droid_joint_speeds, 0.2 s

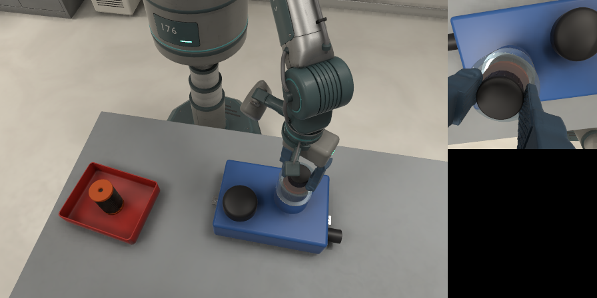R joints -41 55 72 0 52 -123, 544 446 194, 0 0 -100, -27 -96 0, 42. Torso joints 299. Base. Camera 877 441 790, -48 -20 -85, -35 94 -3

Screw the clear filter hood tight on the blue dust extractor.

[-0.05, -0.02, 0.04, -0.01, -0.03, 2.09, 0.64, 0.000, 0.000, 0.000, 0.00]
